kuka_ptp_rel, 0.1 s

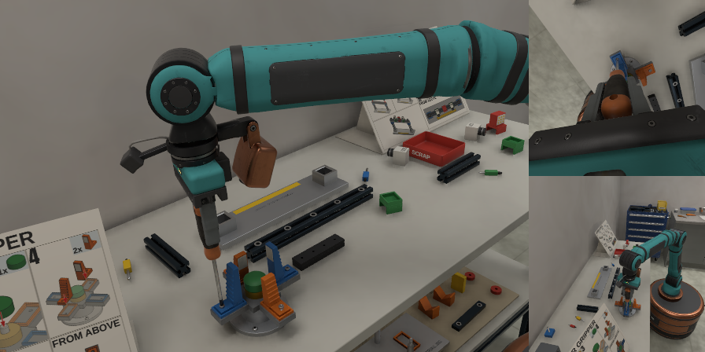R joints -61 20 68 0 92 163, 448 696 217, 0 0 -100, 98 -20 0, 31. Camera -116 944 620, 75 -47 -47, -57 -81 -9

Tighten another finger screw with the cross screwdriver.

PTP_REL {A1 0.03, A2 -0.14, A3 0.17, A4 0.09, A5 -0.23, A6 -11.38}
GRIP(21.8)
